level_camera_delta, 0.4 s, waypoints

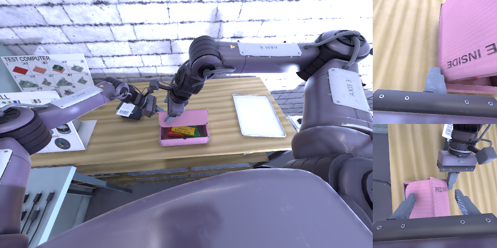R -82 407 343, -44 87 21, -6 -26 96, 80. L -117 538 432, 71 70 4, 6 0 -100, 0. Base. Head -18 56. Camera 609, 0 83 56, 100 0 0

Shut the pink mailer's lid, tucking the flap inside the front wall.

R502562476500500499499 L500500501500500500500 B500500500
